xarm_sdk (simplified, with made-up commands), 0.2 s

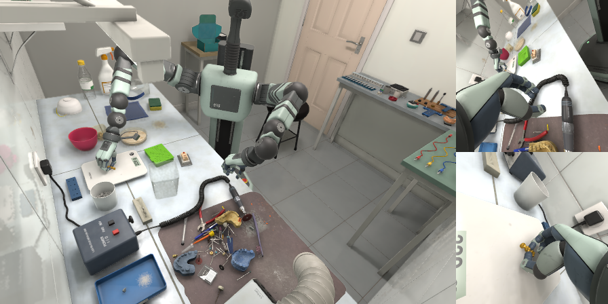R 559 -382 14, 10 -1 -99, 99 -10 11, 0, tips 14 27 90, 16 44 91, 6 36 58, -8 34 52. L 554 112 114, 0 0 -100, 35 94 0, 24, tips 12 -21 105, 20 -58 105, 5 -58 105, -8 -34 55. Base. Camera 1197 128 728, -78 -6 -62, -16 98 11
right.set_servo_cartesian([559.5, -382.3, 13.9, 173.9, 0.0, 84.3])
right.set_gripper_position(4)
right.move_thumb(14.4, 27.4, 89.6)
right.move_index(16.2, 44.3, 91.2)
right.move_middle(5.7, 36.4, 58.2)
right.move_ring(-8.1, 33.8, 52.4)
left.set_servo_cartesian([554.0, 111.9, 114.4, -179.8, 0.0, 159.7])
left.set_gripper_position(255)
left.move_thumb(12.2, -21.0, 104.7)
left.move_index(20.1, -57.6, 105.2)
left.move_middle(5.4, -57.9, 105.5)
left.move_ring(-8.4, -33.8, 55.1)
base.move(0.0, 0.0, 0.0)

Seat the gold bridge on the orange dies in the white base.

right.set_servo_cartesian([559.0, -382.7, 19.9, 173.9, 0.0, 84.3])
right.set_gripper_position(0)
right.move_thumb(15.3, 32.7, 87.8)
right.move_index(16.8, 40.0, 88.7)
right.move_middle(5.7, 36.4, 55.5)
right.move_ring(-8.1, 33.8, 50.5)
left.set_servo_cartesian([553.8, 111.8, 114.5, -179.8, 0.0, 159.7])
left.set_gripper_position(254)
left.move_thumb(12.1, -21.1, 104.7)
left.move_index(20.2, -58.4, 105.2)
left.move_middle(5.4, -57.8, 105.4)
left.move_ring(-8.4, -33.8, 54.9)
